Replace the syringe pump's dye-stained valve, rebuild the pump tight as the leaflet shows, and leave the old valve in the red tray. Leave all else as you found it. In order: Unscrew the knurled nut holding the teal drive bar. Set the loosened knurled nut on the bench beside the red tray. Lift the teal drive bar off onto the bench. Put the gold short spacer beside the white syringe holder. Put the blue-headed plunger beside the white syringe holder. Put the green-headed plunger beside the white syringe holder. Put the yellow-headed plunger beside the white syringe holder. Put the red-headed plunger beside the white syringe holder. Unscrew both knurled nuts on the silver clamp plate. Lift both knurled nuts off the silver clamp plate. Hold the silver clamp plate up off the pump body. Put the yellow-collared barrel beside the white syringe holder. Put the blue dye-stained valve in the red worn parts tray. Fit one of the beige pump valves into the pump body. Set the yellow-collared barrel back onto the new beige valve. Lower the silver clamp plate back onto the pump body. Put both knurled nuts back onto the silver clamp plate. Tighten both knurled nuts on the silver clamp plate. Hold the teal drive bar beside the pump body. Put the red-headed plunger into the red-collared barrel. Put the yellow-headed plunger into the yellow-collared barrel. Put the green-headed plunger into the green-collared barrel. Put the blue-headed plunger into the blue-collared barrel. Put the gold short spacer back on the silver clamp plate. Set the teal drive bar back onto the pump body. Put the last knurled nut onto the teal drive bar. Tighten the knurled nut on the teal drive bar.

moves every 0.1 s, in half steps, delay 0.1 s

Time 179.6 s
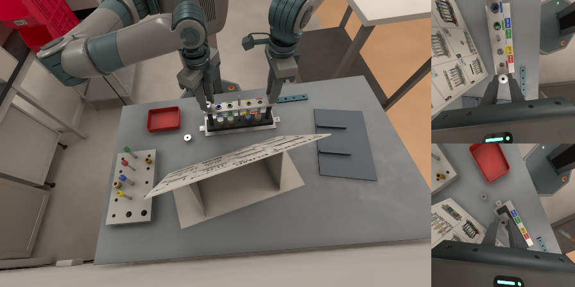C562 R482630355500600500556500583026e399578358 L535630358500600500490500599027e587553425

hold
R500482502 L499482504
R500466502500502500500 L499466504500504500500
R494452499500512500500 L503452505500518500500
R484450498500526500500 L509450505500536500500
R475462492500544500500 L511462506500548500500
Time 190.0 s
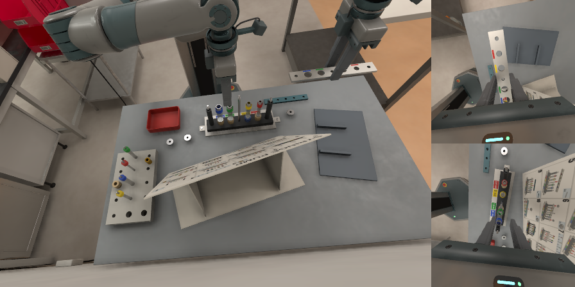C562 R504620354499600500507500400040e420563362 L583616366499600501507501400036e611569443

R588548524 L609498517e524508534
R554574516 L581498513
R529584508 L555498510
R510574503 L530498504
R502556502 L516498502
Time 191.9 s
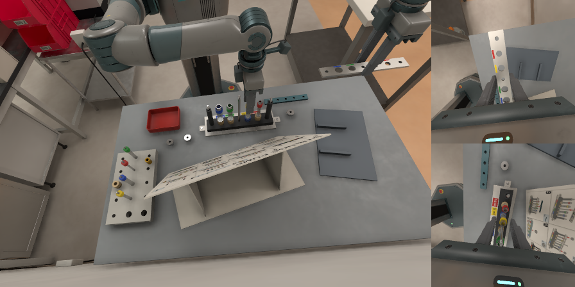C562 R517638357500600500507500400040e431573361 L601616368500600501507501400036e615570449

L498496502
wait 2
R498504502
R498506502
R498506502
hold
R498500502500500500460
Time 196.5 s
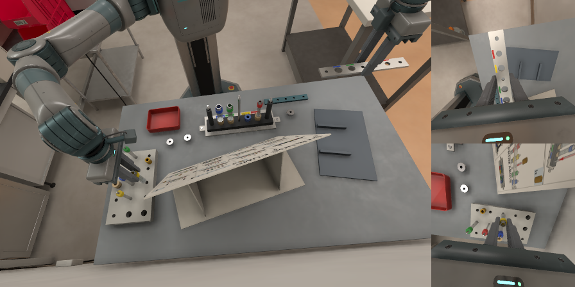C562 R426640299500600500507500400019e372582365 L600616368500600501507501400036e615570449

hold
hold
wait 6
R499500504
R499502504
R499510504
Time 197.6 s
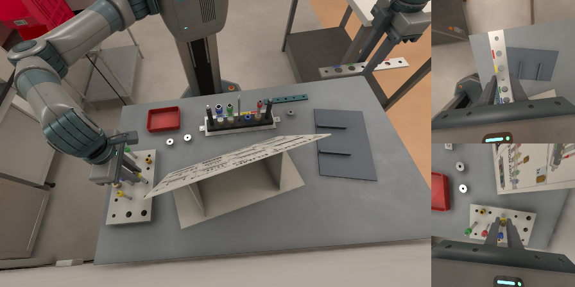C562 R427642299500600500507500400019e372582365 L600616368500600501507501400036e615570449

R500516502
R500516502
R500512502
hold
hold
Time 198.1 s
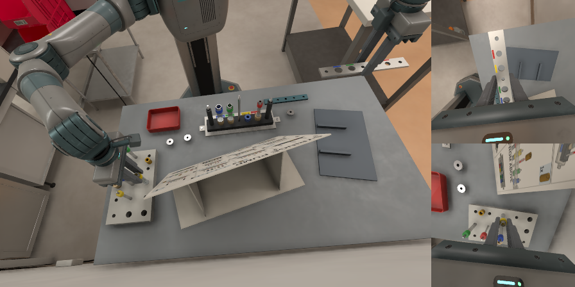C562 R427644299500600500507500400019e372584365 L600616368500600501507501400036e615570449

hold
R500498502500500500521
hold
hold
hold
R498488502
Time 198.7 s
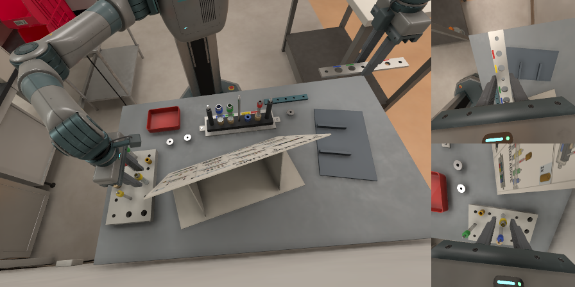C562 R427644299500600500507500400040e372584365 L600616368500600501507501400036e615570449

R498472502
R501446504
R505418507
R524408517500500500496
R550418535500500502500
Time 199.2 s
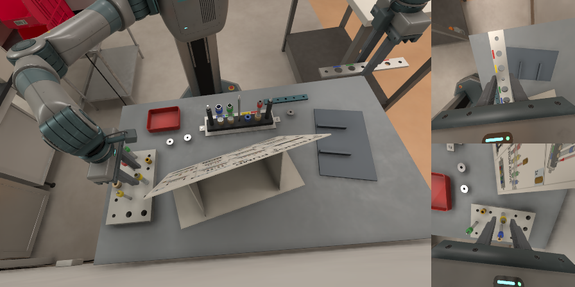C562 R427633300500600500507500400036e373579365 L600616368500600501507501400036e615570449

R577440553499500506500
R598458566499500508500
R611472574499500508500
R616478579499500506500e566476487
R618482581501500506500e579472487
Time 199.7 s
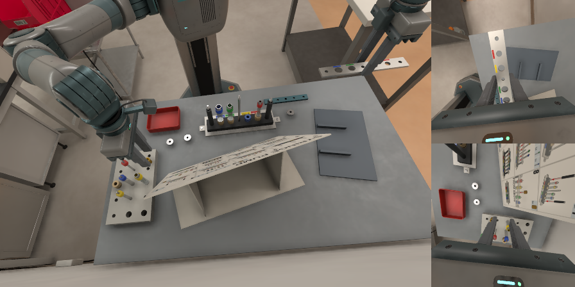C562 R447624312495600499507499400036e383572363 L600616368500600501507501400036e615570449

R616482581501500506500
R618482581501500506500
R618482579499500506500
R618482581499500506500e603458500
R616482579499500506500e606454507
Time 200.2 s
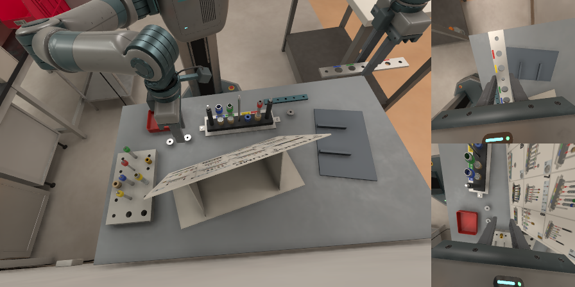C562 R472621328490600499507500400036e400566361 L600616368500600501507501400036e615570449

R616482579499500508500e613456512
R616482579501500506500
R616484579501500506500
R616484579501500506500
R612492578499500506500
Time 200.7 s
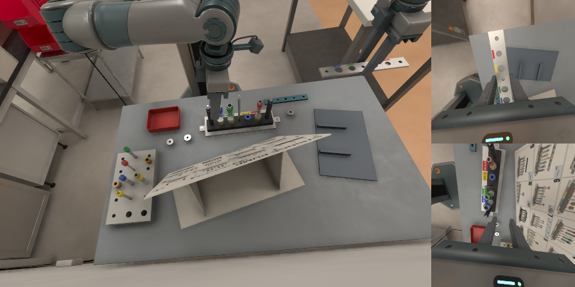C562 R497618344485599499507500400036e424559364 L601616368500600501507501400036e615570449

R607504573499500506500
R588532563499500504500
R562570545
R539604528500500502500
R522626517
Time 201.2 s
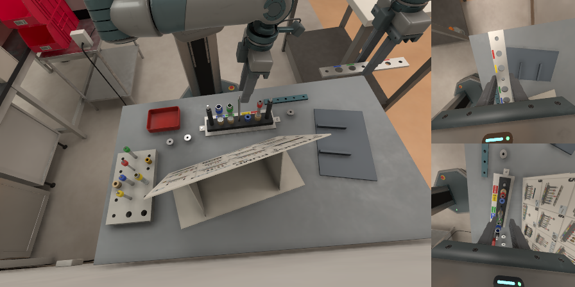C562 R514627355481598499507500400036e442563367 L601616368500600501507501400036e615570449

R514630512
R509624509e516566486
R503604506
R499578504
R497552504
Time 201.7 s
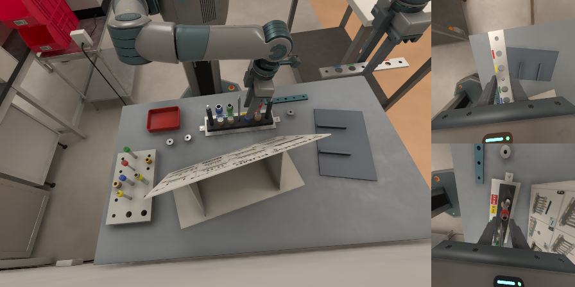C562 R516651357481598499507500400036e445575364 L601616368500600501507501400036e615570449

R498528502
R498514502
hold
hold
hold
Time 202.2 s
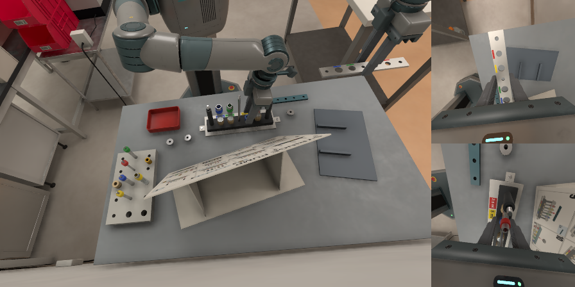C562 R517655357481598499507500400036e445577363 L601616368500600501507501400036e615570449

hold
hold
R496498499
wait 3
R498502502
R498506502
hold
hold
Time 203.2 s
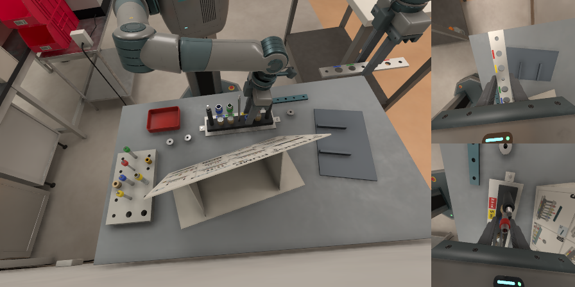C562 R516656357481598499507500400036e445578363 L601616368500600501507501400036e615570449

hold
R498498502500500500464
hold
hold
hold
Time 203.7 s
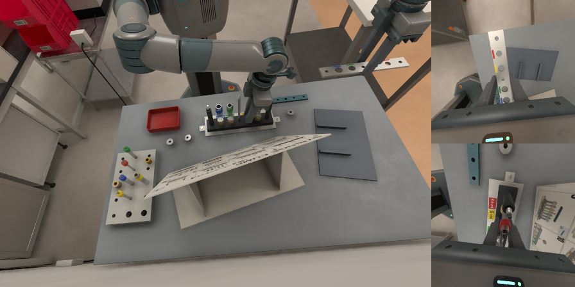C562 R516656357481598499507500400022e445578363 L601616368500600501507501400036e615570449

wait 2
R498482502
R498464502
R498434502
R496410501
R494388501
R494370503
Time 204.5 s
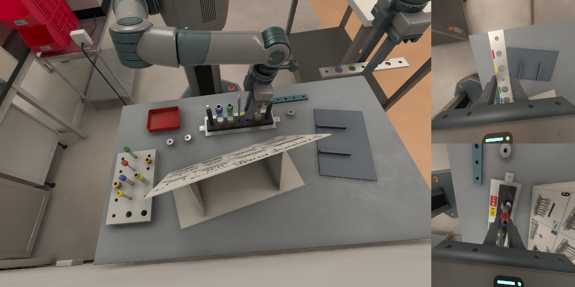C562 R516643357481598499507500400022e444571365 L601616368500600501507501400036e615570449

R492362503
R490360503e502428527
R477374505e490416531
R459394506e472420526
R426430508e434440509
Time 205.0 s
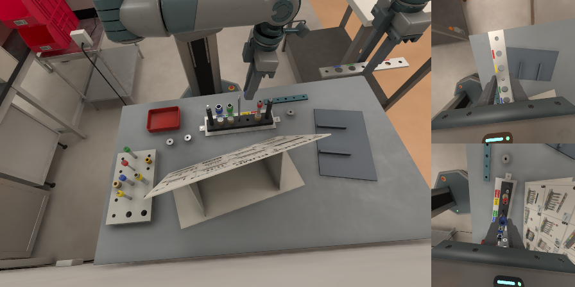C562 R513616357481598499507500400022e441554370 L601616368500600501507501400036e615570449

R397468512
R375500513
R367522514
R363534515
R363542515
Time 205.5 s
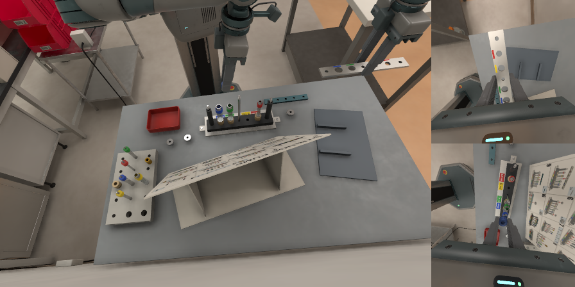C562 R490615359481598498507499400022e417550367 L600616368500600501507501400036e615570449

R364548518
R365552516e373528497
R367554516
R367554516
R369554516
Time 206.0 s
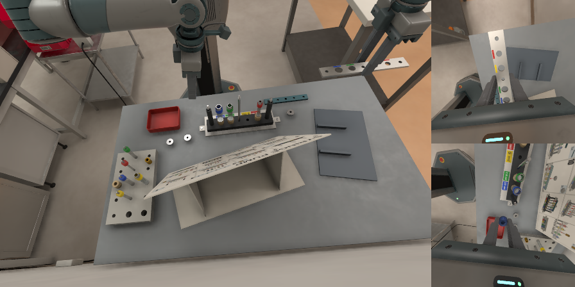C562 R465625362481598498507500400022e390556367 L601616368500600501507501400036e615570449

R369556514500502500500
R371558514
R379562514e387548529
R403572513
R434578509
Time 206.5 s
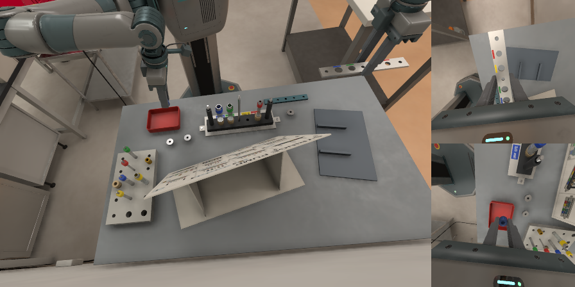C562 R439637365482598499506500400022e365566372 L600616368500600501507501400036e615570449

R465572507
R485556504
R496536501
R498520502
R498508502500500500500
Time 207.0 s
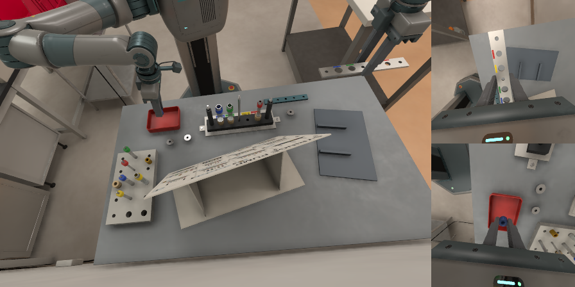C562 R433650365481598499506500400022e361573371 L600616368500600501507501400036e615570449

hold
hold
R500498502
hold
hold
R502498502
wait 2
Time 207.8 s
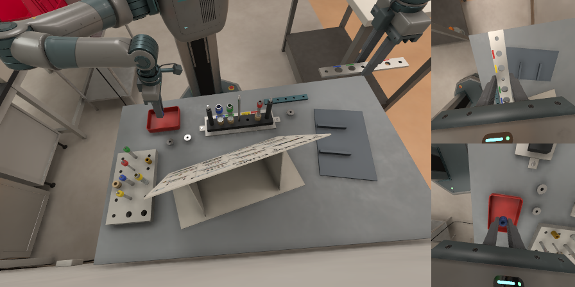C562 R433651365481598499506500400022e362573371 L600616368500600501507501400036e615570449

hold
hold
R499514504
R499532504
R500544502
R498546502e505520493
